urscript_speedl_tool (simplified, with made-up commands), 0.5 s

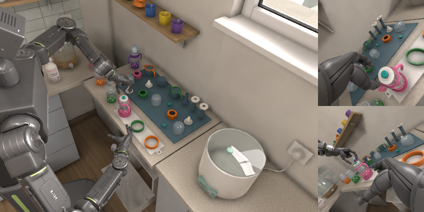R -148 937 729, -60 14 79, 79 0 61, 81, tips 13 -10 103, 18 89 104, 3 90 105, -11 90 102, -24 88 86. L -139 880 951, -1 100 0, -92 -1 -40, 42, tips 13 -12 104, 20 -67 105, 5 -67 106, -8 -34 52, -18 -34 48. Base. Camera 1028, 4 72 69, 100 -5 0

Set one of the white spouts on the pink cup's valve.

right: speedl(in_tool([0.000, 0.000, 0.001, 0.00, 0.00, 0.00]), a=5)
right: rq_move(0)
right: set_thumb([0.000, 0.000, 0.000])
right: set_index([0.000, 0.000, 0.000])
right: set_middle([0.000, 0.000, 0.000])
right: set_ring([0.000, 0.000, 0.000])
right: set_little([0.000, 0.000, 0.000])
left: speedl(in_tool([-0.193, -0.091, 0.096, 0.00, 0.01, 0.37]), a=5)
left: rq_move(118)
left: set_thumb([0.000, 0.002, 0.000])
left: set_index([0.000, 0.000, 0.000])
left: set_middle([0.000, 0.000, 0.000])
left: set_ring([0.000, 0.001, 0.006])
left: set_little([0.000, 0.001, 0.002])
set_base([0.000, 0.000, 0.000])
